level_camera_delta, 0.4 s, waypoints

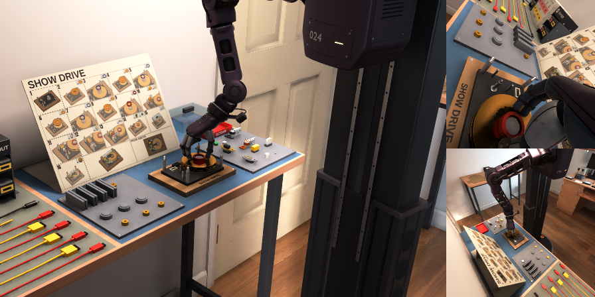R -30 695 1476, -3 100 -1, -93 -3 -35, 39, tips 14 12 105, 20 63 105, 5 63 105, -9 35 47, -18 35 43. Base. Camera 754, 2 41 91, 100 -6 0

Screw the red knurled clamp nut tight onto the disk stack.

R501501499500392499501t499501500i500500500m500500500r500499505l500499503 B500500500
